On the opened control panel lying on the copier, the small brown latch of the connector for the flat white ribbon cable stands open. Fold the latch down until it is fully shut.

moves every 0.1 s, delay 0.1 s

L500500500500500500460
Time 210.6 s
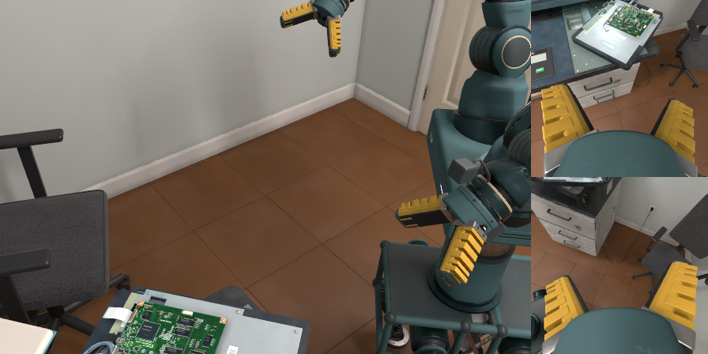C538 R525615511444557440418467547087e623542555 L555629371425562476479512597087e641539417

L493500500500501500460
L483501499501502500460
L468503498502504500500
L455504497502506499460
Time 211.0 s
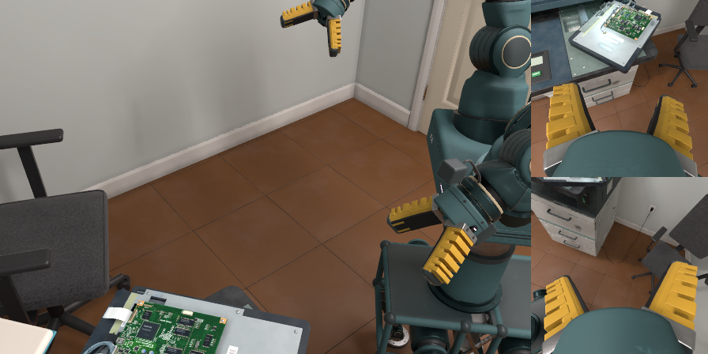C538 R525615511444557440418467547087e623542555 L548629370424562479482511598055e635539412

L449504497502507499460
L448504498502507500460
L448505499502507500460
L447505498503507500465
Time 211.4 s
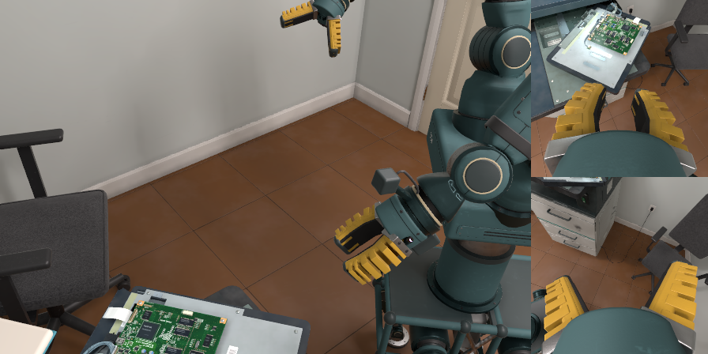C538 R525615511444557440418467547087e623542555 L527631370423563489493508599011e619542402

L446506498503507500500
L447507498502507500500
L448508499502508500500
L448509499503507500500
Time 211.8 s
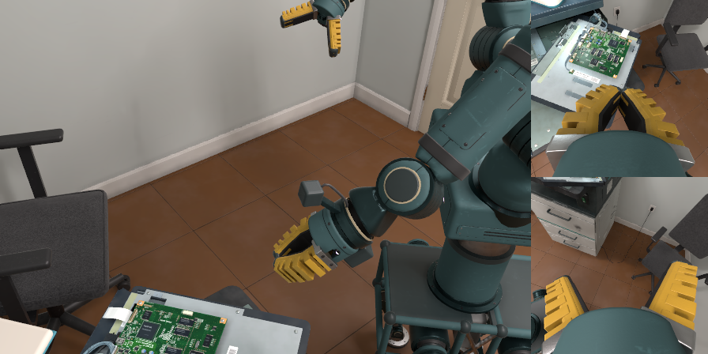C538 R525615511444557440418467547087e623542555 L504635369423564500503504600000e601549395

L448510499503507500500
L448512499502507500500
L450514500502507499500
L451517501502507499500
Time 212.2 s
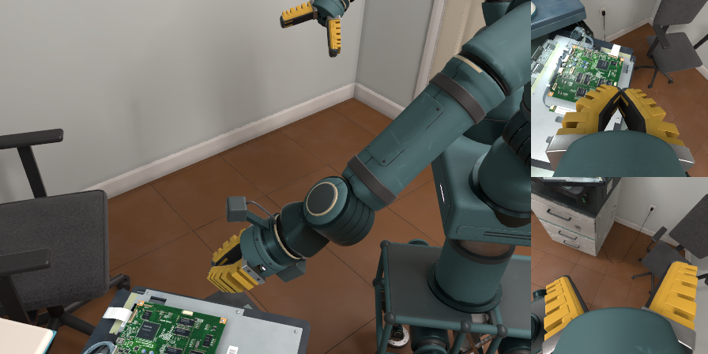C538 R525615511444557440418467547087e623542555 L482640369425565510514500599000e582559393

L453520503502507500500
L459521504502506500500
L469519503502505500500
L480515502501503501500
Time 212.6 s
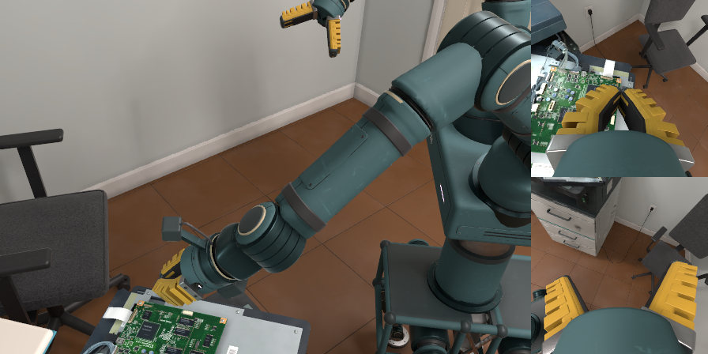C538 R525615511444557440418467547087e623542555 L465648371427565520523497597000e567573393

L489510501
hold
L500500500500500500500
hold
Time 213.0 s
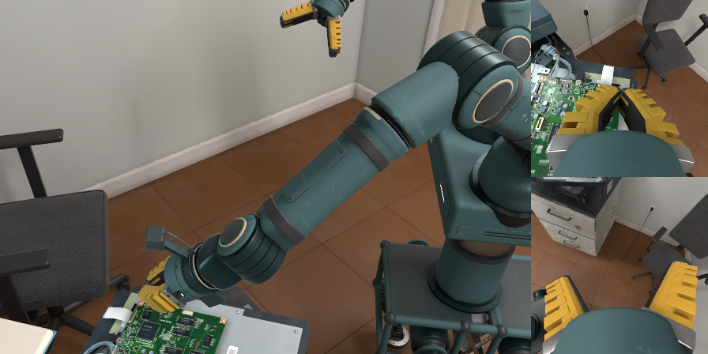C538 R525615511444557440418467547087e623542555 L462651371426565521524497597000e564576392

hold
L497503500
L494507500
L490511501
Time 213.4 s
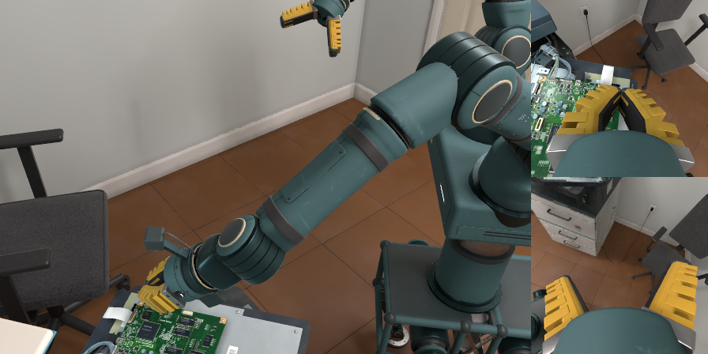C538 R525615511444557440418467547087e623542555 L461653371427565521524497597000e563578392

L488513501
L488511502
L490508502
L492505502
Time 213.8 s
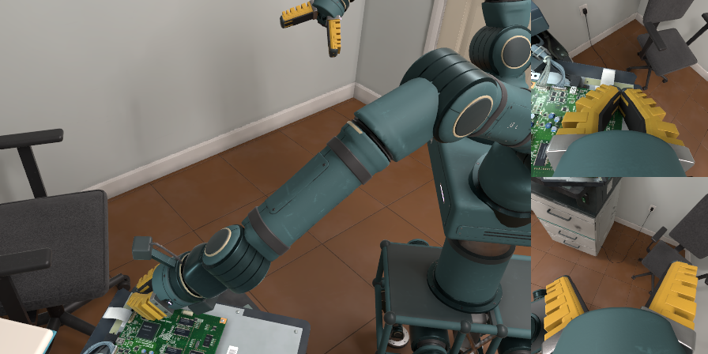C538 R525615511444557440418467547087e623542555 L456657372427565521524497597000e559583393

L494502501
L495501501
L494500501
hold
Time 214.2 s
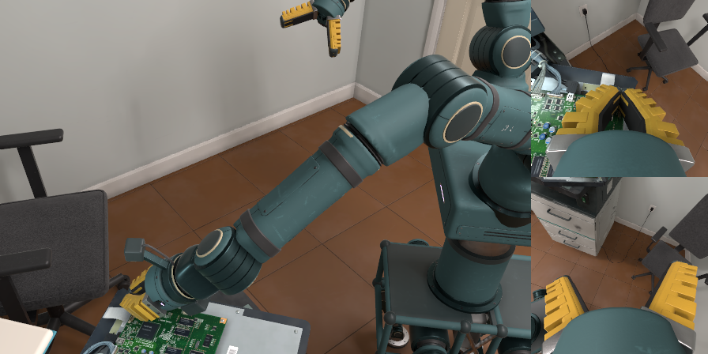C538 R525615511444557440418467547087e623542555 L454657373427565521524497597000e557585393

L497502501
hold
hold
L500501500
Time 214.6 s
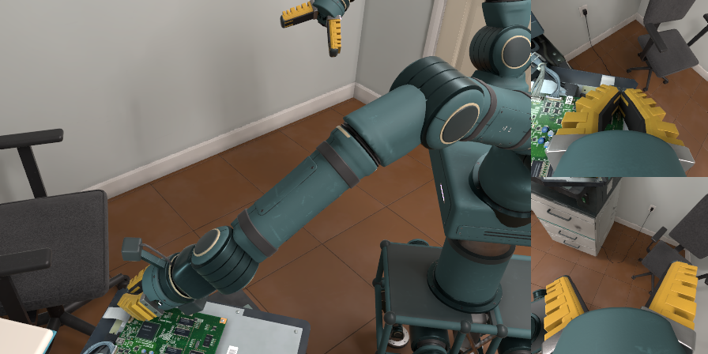C538 R525615511444557440418467547087e623542555 L453657373426565520524497597000e557585394

L500496500
L503490499500500500540
L512479497500500500540
L522470494500500500540
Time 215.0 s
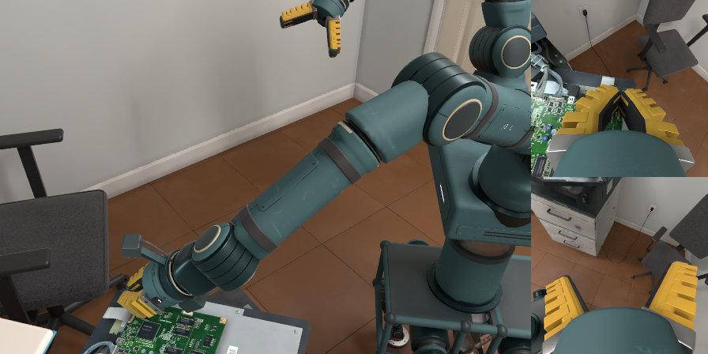C538 R525615511444557440418468547087e623542555 L455653372427565520524497597000e559582394

L528463492500500500540
L529462492500501500540
L525468493501501500540
L520476494501500500540
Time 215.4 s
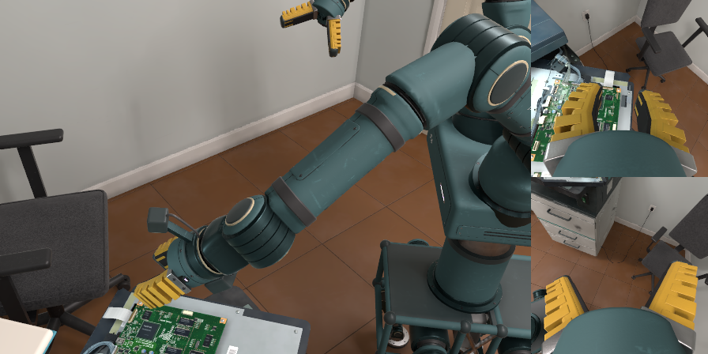C538 R525615511444557440418467547087e623542555 L467638369426564521524497597061e570569394

L511487497500500499526
hold
hold
hold
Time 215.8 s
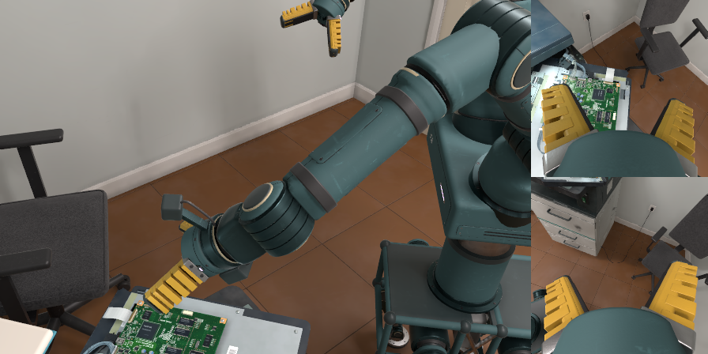C538 R525615511444557440418468547087e623542555 L469635368427565521524497597087e572566394

hold
hold
L500500500
hold
